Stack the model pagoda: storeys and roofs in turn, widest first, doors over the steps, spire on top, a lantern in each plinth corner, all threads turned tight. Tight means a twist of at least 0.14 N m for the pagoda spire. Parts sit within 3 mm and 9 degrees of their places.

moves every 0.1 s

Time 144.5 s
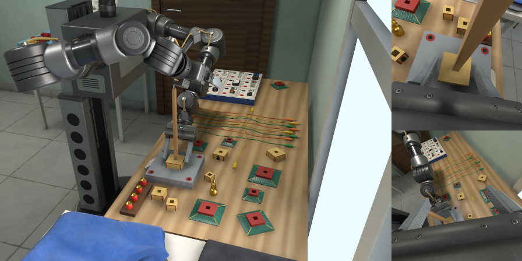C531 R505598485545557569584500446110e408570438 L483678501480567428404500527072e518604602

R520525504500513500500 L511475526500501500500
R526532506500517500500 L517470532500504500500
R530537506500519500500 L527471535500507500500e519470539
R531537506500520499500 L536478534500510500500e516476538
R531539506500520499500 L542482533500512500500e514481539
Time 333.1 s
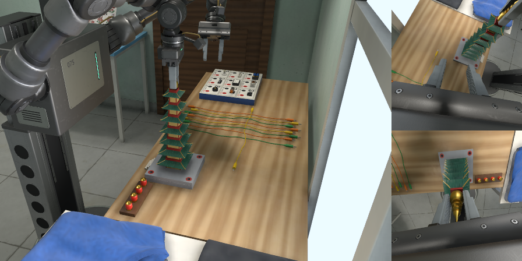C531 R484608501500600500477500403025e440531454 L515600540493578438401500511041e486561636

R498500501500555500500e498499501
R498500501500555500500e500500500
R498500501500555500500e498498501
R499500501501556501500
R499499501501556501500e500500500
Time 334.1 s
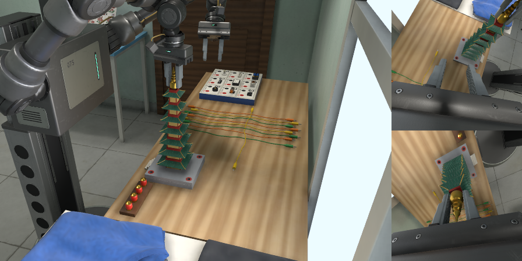C531 R483608501500600500417500555025e440531454 L515600540493578438401500511041e486561636

R499499501500556500500e499499501
R499499501500556500500e501501499
R499499501501552500500
R500499501501534500500
hold
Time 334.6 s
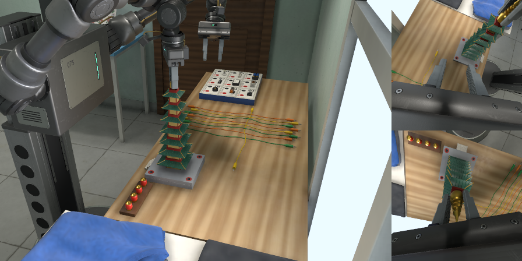C531 R483608501500600500480500598025e441532454 L515600540493578438401500511041e486561636

hold
hold
R500499501500500500513
hold
hold
hold
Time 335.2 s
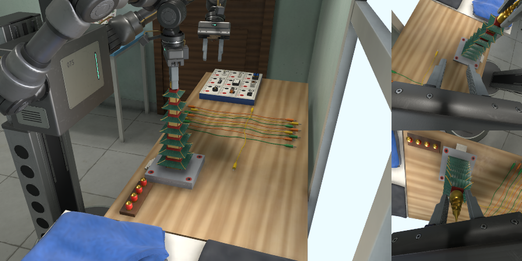C531 R483608501500600500481500598033e441532454 L515600540493578438401500511041e486561636

R499500500500496500500
R499501499500478500500
R500500499500459500500e492492503
R500500500500447500500
R499499500500445500500
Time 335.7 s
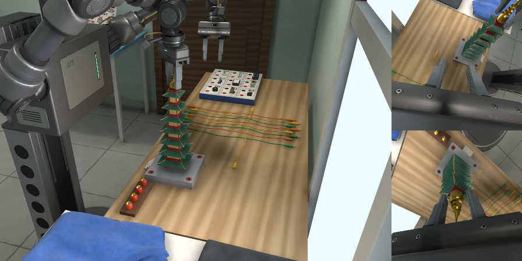C531 R483608501500600500446500584038e439530455 L515600540493578438401500511041e486561636

R499500500500444500500e491490505
R500500499500444500500
R500500500500444500500
R500500500500445500500e490491508
R500500500500444500500
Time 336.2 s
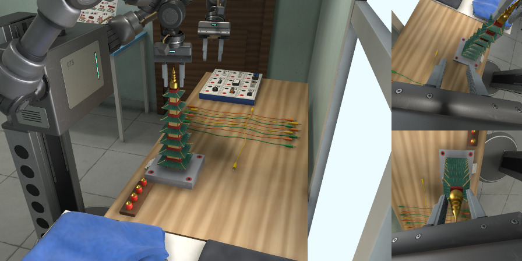C531 R483608501500600500400500492038e435525458 L515600540493578438401500511041e486561636

R500499500500444499500
R499499500500444500500
R499500500500445500500e489492509
R500500500500444500500
R500500500500445500500
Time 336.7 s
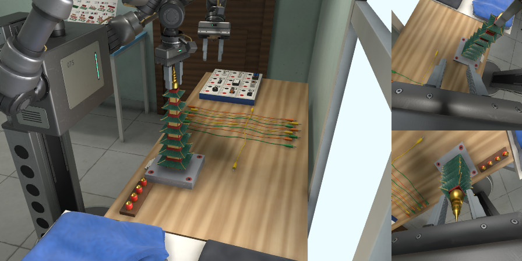C531 R483608501500600500450500413038e429521462 L515600540493578438401500511041e486561636

R500499500500444500500e495495504
R500500499501444500500
R500500499501444500500e499499499
R500500499500445499500e500501499
R500500500500444499500
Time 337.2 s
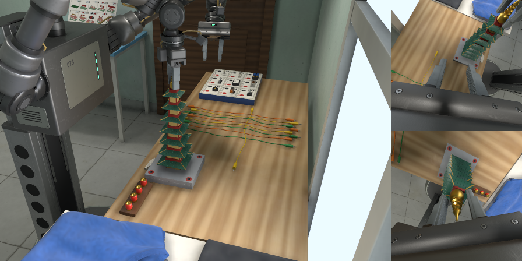C531 R483608501500600500535500406038e428520464 L515600540493578438401500511041e486561636

R500500501500444500500e500500500
R500499500500445500500e502501498
R500500500500445500500e501501498
R500500499500445500500e500500499
R499500500500444500500
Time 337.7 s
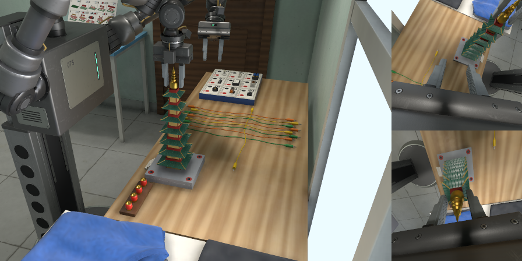C531 R483608501500600500597500476038e428520464 L515600540493578438401500511041e486561636

R500499500500444500500e500499500
R500500500500444500500e501501499
R500500500500444500500
R500500500500448500500e496498504
R499499500500466500500
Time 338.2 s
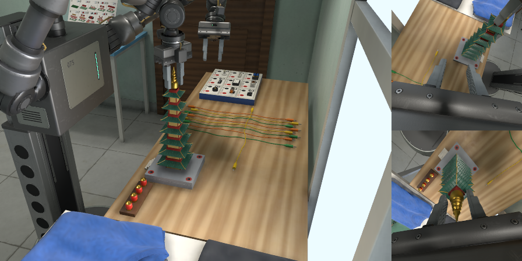C531 R483608501500600500568500573038e427519465 L515600540493578438401500511041e486561636

R499500500500486500500
hold
R500500500500500500462
R500500500
hold
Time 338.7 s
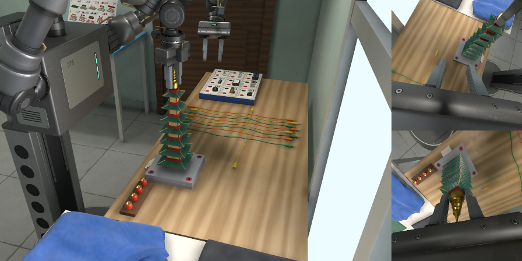C531 R483608501500600500558500581026e427519465 L515600540493578438401500511041e486561636

hold
R500500500500504500500
R500500500500522500500
R500500500500542500500
R500500500500553500500
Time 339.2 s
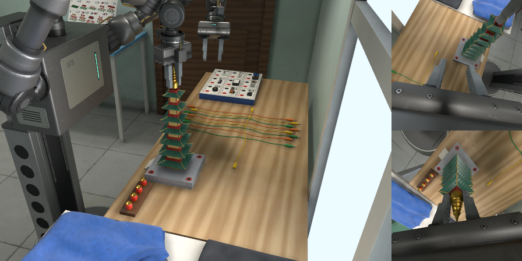C531 R483608501500600500579500562025e428520463 L515600540493578438401500511041e486561636

R500500500500556500500
R500500500500556500500
R499500500500556500500
R499500499500555500500
R499500499500556500500e508507493
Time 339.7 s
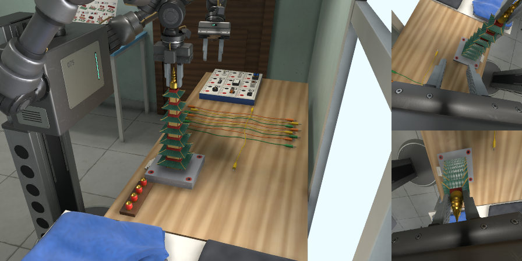C531 R483608501500600500595500469024e433524459 L515600540493578438401500511041e486561636

R499500500500556500500
R498500500500556500500
R498500500501556500500
R498500500501555500500
R498500500500555501500
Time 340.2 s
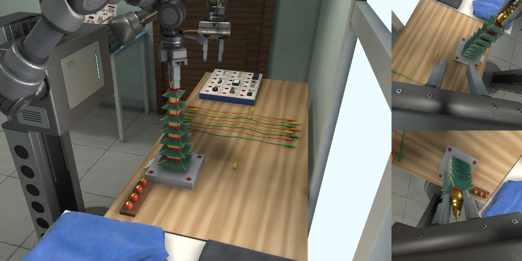C531 R484608501501600500528500404024e438529455 L515600540493578438401500511041e486561636

R498500500500556501500e508508497
R498500501500556501500e503503498
R498500501500556500500e501501499
R498500501500556500500e500500499
R498500501501555500500e500501499
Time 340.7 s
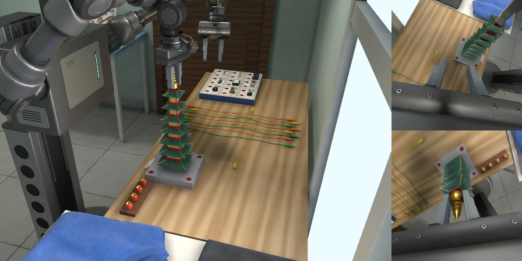C531 R484608501500600499436500423024e440531454 L515600540493578438401500511041e486561636

R498500502501556500500e498498500
R498500502501555500500
R498500502501555501500e499499500
R499500502501555501500
R499500502500555500500e498498501
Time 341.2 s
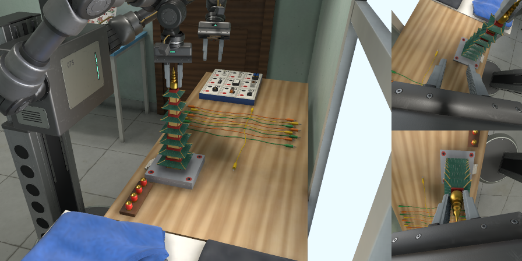C531 R483608501500600500400500500024e440531454 L515600540493578438401500511041e486561636

R499499502500556500500
R499499502500555500500e498498501
R500499502501555500500e500501500
R500499502501556500500e501502499
R500499502501553500500e501501499
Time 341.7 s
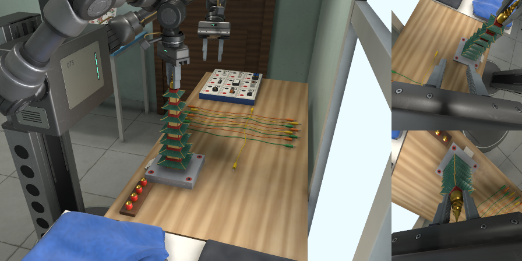C531 R483608501500600499452500588024e440531454 L514600540493578438401500511041e486561636

R500499501501534500500
R500499501500514500500
hold
hold
R500499501501500500513
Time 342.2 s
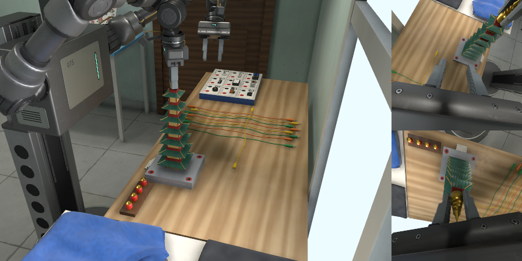C531 R483608501500600499481500598024e440531454 L515600540493578438401500511041e486561636

hold
hold
hold
R500500500500496500500
R500500500500478500500
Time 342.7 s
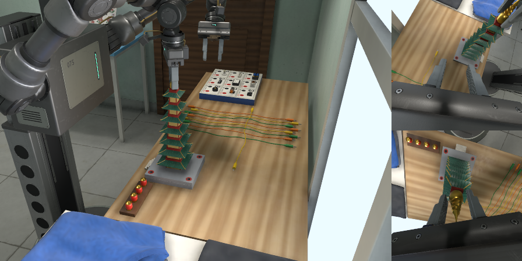C531 R483608501500600500481500598037e440531454 L515600540493578438401500511041e486561636

R500500500500458500500e492492505
R500500500500447499500
R499500500500445499500
R499500500500445500500
R500500499500444500500e490489508
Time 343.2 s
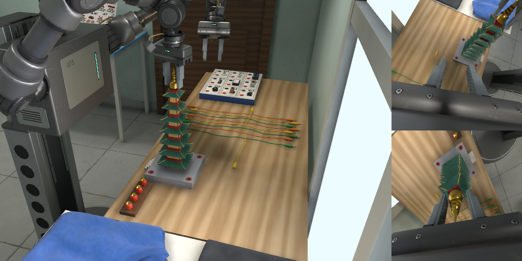C531 R483608501500600500413500549037e436527456 L514600540493578438401500511041e486561636

R500500500500445500500
R500500500500445499500
R499500500500444499500
R500499499500444500500e489491509
R500499499500444500500
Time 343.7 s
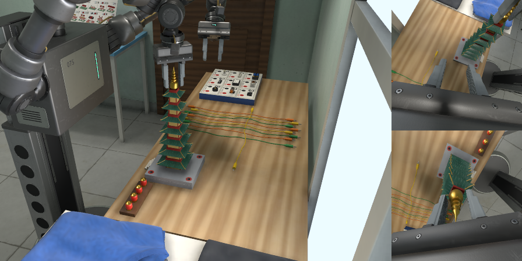C531 R483608501500600500411500455037e431522460 L515600540493578438401500511041e486561636

R500499500500445500500
R499500501500444500500
R500500500500444499500
R500500499500444499500e496498502
R500500499500444500500e499500499
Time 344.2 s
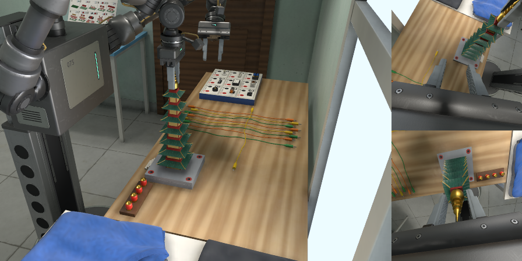C531 R483608501500600500477500403037e428520464 L515600540493578438401500511041e486561636

R500500500500444500500e501501499
R500500500500444500500e501500499
R500500500500444500500e501500499
R500500500500445500500e501500499
R500500500500444500500
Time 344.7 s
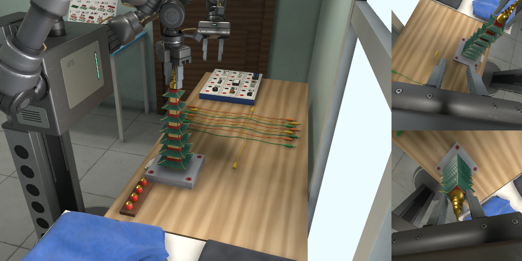C531 R483608501500600500575500434037e428520464 L515600540493578438401500511041e486561636

R500500500500444500500e499500500
R499499500500444500500
R500500500500445500500e501501498
R500500500500445500500e501501498
R500500500500443500500e502501497
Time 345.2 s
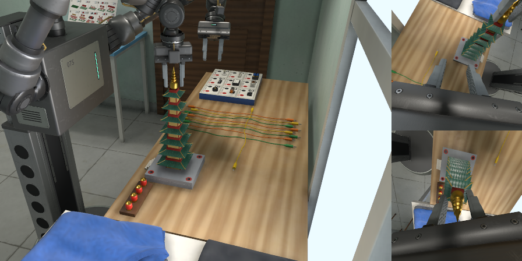C531 R483608501500600500597500525037e428520464 L514600540493578438401500511041e486561636

R500500500500444500500e500500499
R500500500500448500500
R499500500500466500500
hold
hold
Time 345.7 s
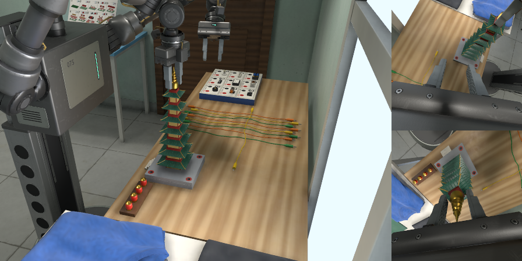C531 R483608501500600500558500581037e427519465 L515600540493578438401500511041e486561636

R500500500500500500463
hold
hold
hold
R500500500500504500500
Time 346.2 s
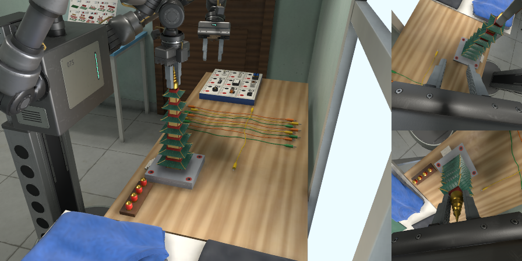C531 R483608501500600500558500581025e427519465 L515600540493578438401500511041e486561636

R500500500500522500500
R500500500500542500500
R500500500500553500500
R500500500500555500500
R500500499501555500500
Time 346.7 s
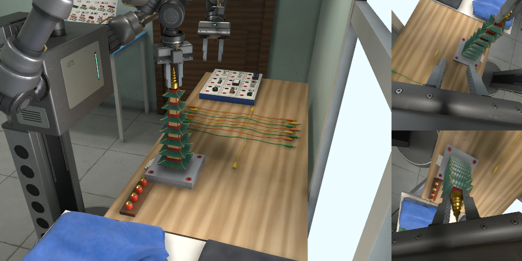C531 R483608502500600500596500528025e430522462 L515600540493578438401500511041e486561636

R499500499501556500500
R499500499500557500500
R499500499500556500500
R499500499500556500500
R498499499500555500500
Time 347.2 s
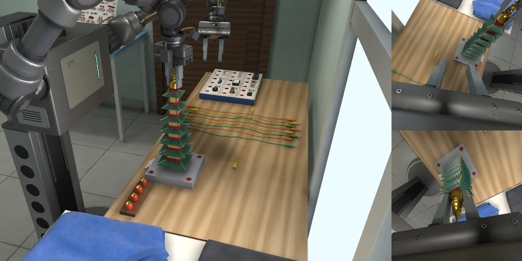C531 R484608501500600500576500435025e436526457 L515600540493578438401500511041e486561636

R498499500500556501500
R498499500500556501500e507507495
R498499500500556500500
R498499500500555500500e506507495
R498499500501555500500e502503498
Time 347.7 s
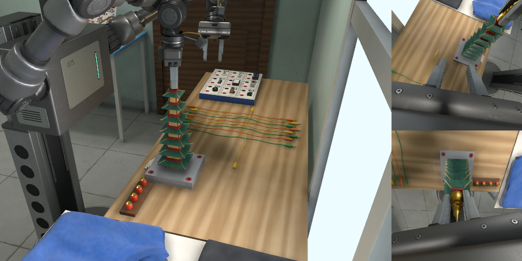C531 R484608501500600500489500401025e440530454 L515600540493578438401500511041e486561636

R497499501501556500500e500501499
R497499501500556500500e499499500
R498499501501555501500e501500500
R498499502501556501500e499499500
R498499502500555500500e500500500
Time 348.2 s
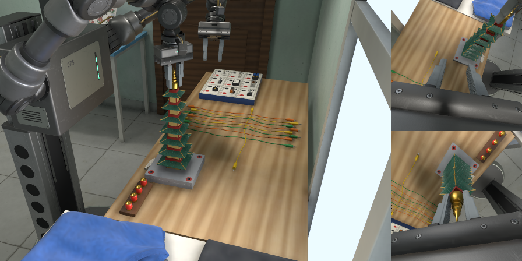C531 R484608501500600500412500453025e440531454 L515600540493578438401500511041e486561636

R498499502500556500500e500499501
R499499502500555500500e501500500
R499499502501555500500e499500500
R499499502501556500500e500501500
R499499502500556500500e499499501
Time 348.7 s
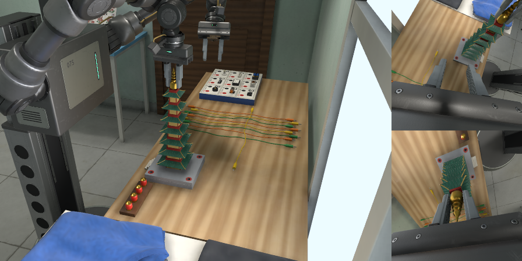C531 R483608501500600500412500547025e440531454 L515600540493578438401500511041e486561636

R500499502500556500500e501500500
R500499502500556500500e499499500
R500499502501551500500
R500499502501534500500
hold
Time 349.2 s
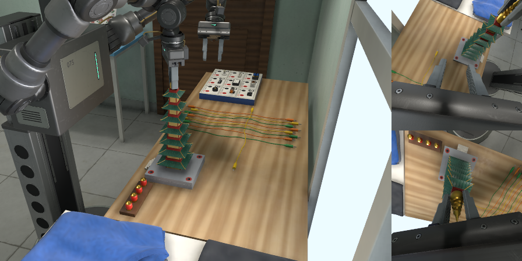C531 R483608501500600500479500598025e441532454 L515600540493578438401500511041e486561636

hold
hold
R501499501500500500513
hold
hold
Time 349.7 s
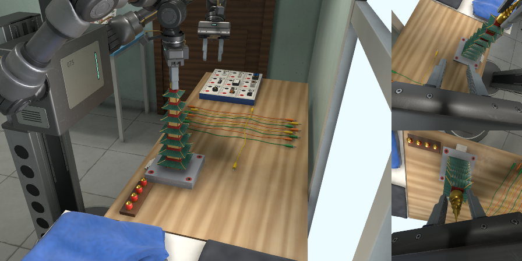C531 R483608501500600499481501598038e441532454 L515600540493578438401500511041e486561636

hold
R499500500501488500500
R499500500501467500500e493493502
R500500500500451500500
R500499500500445499500
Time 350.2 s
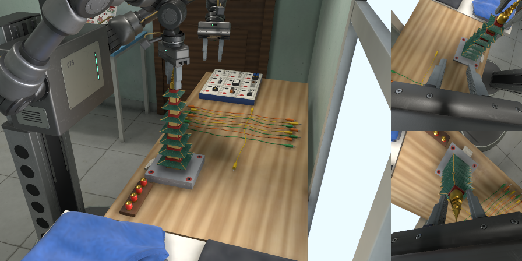C531 R483608501500600500438500579038e439530455 L515600540493578438401500511041e486561636

R499499500500444499500
R499500499500444500500e489489506
R500500499500444500500
R500500500500444500500
R500500500500444499500
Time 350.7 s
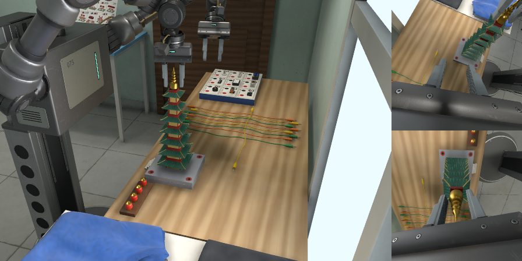C531 R483608501500600500400500492038e434525458 L515600540493578438401500511041e486561636

R500500500500444499500e489491508
R500499500500444500500
R499499500500445500500
R500499500500445500500
R500500500500444500500e490492510
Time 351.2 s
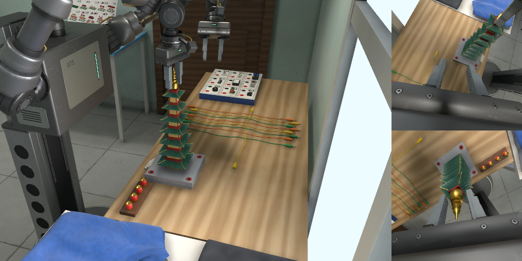C531 R483608501500600500450500413038e430521462 L515600540493578438401500511041e486561636

R500500500500445500500e493494506
R500500500500444499500e498498501
R500500500500445499500
R500500499500444500500e500500499
R499500500500445500500
